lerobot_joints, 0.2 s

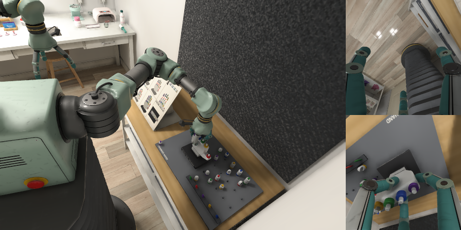R joints 86 30 108 114 74 91 51, 134 -603 115, -1 -1 -100, 72 -70 0, 33, tips 0 -19 145, 30 18 144, -16 12 145. L joints 110 10 -97 88 -104 106 -47, 482 -13 336, 0 0 -100, 0 -100 0, 142, tips 0 82 147, 71 -41 147, -71 -41 147. Torso joints 407. Base. Camera -326 -276 820, 65 -26 -71, -27 -96 11
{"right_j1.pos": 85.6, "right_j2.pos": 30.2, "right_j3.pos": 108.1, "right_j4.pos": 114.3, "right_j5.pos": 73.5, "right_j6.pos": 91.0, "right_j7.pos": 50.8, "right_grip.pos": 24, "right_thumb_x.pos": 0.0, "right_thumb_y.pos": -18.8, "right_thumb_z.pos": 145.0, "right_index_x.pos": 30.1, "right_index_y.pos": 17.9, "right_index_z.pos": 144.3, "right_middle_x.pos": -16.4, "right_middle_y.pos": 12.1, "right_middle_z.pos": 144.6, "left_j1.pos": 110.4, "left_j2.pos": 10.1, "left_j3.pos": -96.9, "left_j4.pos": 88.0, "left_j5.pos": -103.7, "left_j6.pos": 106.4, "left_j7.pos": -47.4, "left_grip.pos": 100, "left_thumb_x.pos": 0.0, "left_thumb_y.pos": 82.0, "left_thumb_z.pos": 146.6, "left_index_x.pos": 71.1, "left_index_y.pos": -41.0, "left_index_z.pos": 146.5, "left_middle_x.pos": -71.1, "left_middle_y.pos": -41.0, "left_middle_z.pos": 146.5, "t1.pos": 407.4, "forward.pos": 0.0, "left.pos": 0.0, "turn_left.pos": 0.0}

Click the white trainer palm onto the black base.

{"right_j1.pos": 85.5, "right_j2.pos": 30.3, "right_j3.pos": 108.3, "right_j4.pos": 114.3, "right_j5.pos": 74.1, "right_j6.pos": 90.8, "right_j7.pos": 50.1, "right_grip.pos": 13, "right_thumb_x.pos": 0.0, "right_thumb_y.pos": 3.2, "right_thumb_z.pos": 133.0, "right_index_x.pos": 3.1, "right_index_y.pos": 2.9, "right_index_z.pos": 132.3, "right_middle_x.pos": 8.6, "right_middle_y.pos": -4.9, "right_middle_z.pos": 127.6, "left_j1.pos": 110.4, "left_j2.pos": 10.0, "left_j3.pos": -96.8, "left_j4.pos": 88.0, "left_j5.pos": -103.7, "left_j6.pos": 106.4, "left_j7.pos": -47.4, "left_grip.pos": 100, "left_thumb_x.pos": 0.0, "left_thumb_y.pos": 82.0, "left_thumb_z.pos": 146.6, "left_index_x.pos": 71.1, "left_index_y.pos": -41.0, "left_index_z.pos": 146.5, "left_middle_x.pos": -71.1, "left_middle_y.pos": -41.0, "left_middle_z.pos": 146.5, "t1.pos": 407.4, "forward.pos": 0.0, "left.pos": 0.0, "turn_left.pos": 0.0}
